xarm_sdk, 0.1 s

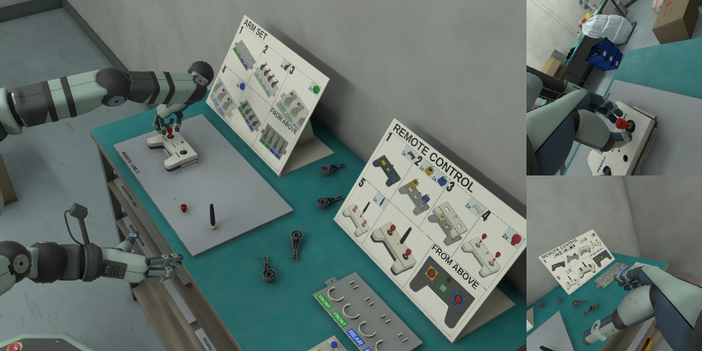R 511 -128 263, 41 82 -40, 86 -50 -13, 81, tips 13 -10 103, 18 89 104, 3 90 105, -11 90 102. L 438 500 62, 0 0 -100, 97 22 0, 24, tips 12 -21 105, 20 -58 105, 5 -58 105, -8 -34 55. Base. Camera 715 -875 1099, -1 75 -66, 100 1 0
right.set_servo_cartesian([510.9, -128.5, 263.1, -161.9, -64.9, 43.4])
right.set_gripper_position(850)
right.move_thumb(12.5, -10.3, 103.3)
right.move_index(17.8, 89.0, 104.3)
right.move_middle(3.3, 89.6, 105.3)
right.move_ring(-10.6, 89.9, 102.2)
left.set_servo_cartesian([438.2, 500.3, 62.3, -179.8, 0.2, 103.0])
left.set_gripper_position(254)
left.move_thumb(12.4, -20.9, 104.8)
left.move_index(20.0, -57.7, 105.3)
left.move_middle(4.9, -57.5, 105.1)
left.move_ring(-8.3, -33.5, 55.2)
base.move(0.0, 0.0, 0.0)

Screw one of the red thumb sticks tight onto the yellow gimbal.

right.set_servo_cartesian([510.7, -128.4, 263.2, -162.1, -64.9, 43.5])
left.set_servo_cartesian([436.7, 501.0, 63.4, -179.7, 0.2, 103.0])
left.set_gripper_position(161)
left.move_thumb(12.4, -27.9, 104.9)
left.move_index(20.0, -52.7, 105.3)
left.move_middle(4.9, -52.5, 105.1)
left.move_ring(-8.3, -33.8, 54.6)
base.move(0.0, 0.1, 0.0)
